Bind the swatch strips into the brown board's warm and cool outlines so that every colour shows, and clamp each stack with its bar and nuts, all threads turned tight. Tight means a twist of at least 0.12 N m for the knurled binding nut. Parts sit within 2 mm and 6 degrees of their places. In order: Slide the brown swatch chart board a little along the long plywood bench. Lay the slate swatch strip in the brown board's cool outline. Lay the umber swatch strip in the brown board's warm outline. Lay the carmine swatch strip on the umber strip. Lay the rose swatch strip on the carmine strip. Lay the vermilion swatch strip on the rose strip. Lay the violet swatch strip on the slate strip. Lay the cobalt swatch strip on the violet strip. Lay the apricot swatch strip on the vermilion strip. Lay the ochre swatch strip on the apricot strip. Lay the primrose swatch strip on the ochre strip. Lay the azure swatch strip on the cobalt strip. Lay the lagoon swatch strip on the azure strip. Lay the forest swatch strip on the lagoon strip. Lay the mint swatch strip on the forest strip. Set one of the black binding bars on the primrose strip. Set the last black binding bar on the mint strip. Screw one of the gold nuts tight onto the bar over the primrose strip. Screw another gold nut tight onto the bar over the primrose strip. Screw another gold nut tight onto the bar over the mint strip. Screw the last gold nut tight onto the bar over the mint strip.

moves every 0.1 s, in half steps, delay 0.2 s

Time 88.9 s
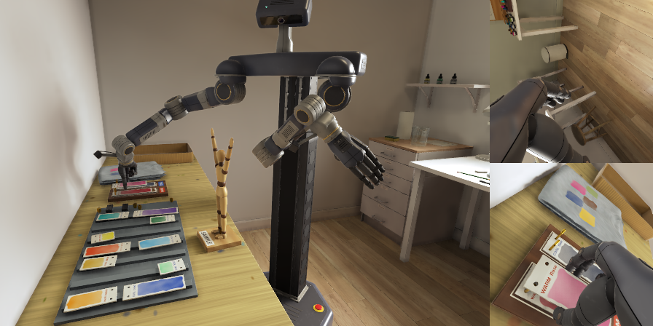C516 R362618566499600503467497594051t515513625i524580626m507579625r490541562l479540556e420533590 L583565454562565543468471590096t515512623i521394624m504394625r487393622l472396602e520565513

R502502501
R500500503
R502500501
hold
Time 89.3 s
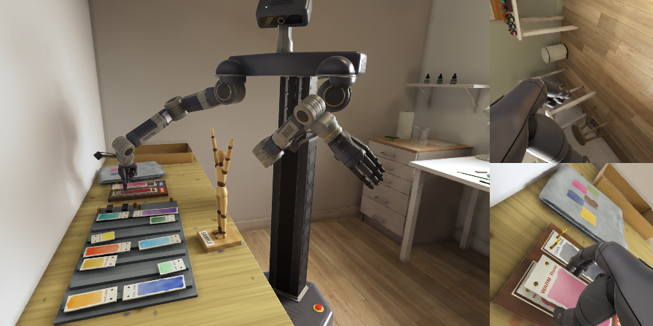C516 R362619566499600503467497594051t515513625i524579626m507579625r490541562l479540556e420534589 L583565454562565543468471590096t515512623i521394624m504394625r487393622l472396602e520565513

R503500500
hold
hold
hold
